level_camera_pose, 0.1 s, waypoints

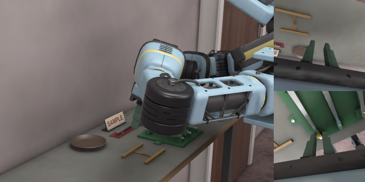R 158 529 1398, 0 100 1, 73 -1 68, 16. L 15 428 1199, -27 96 11, -50 -4 -86, 24. Base. Camera 570, 1 27 96, 100 -3 0
R539632599500600501573499568016 L504607550473596511450496414024 B500500500

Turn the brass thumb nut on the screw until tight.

R539632599500600501491499600016 L504607550474596510450496414024
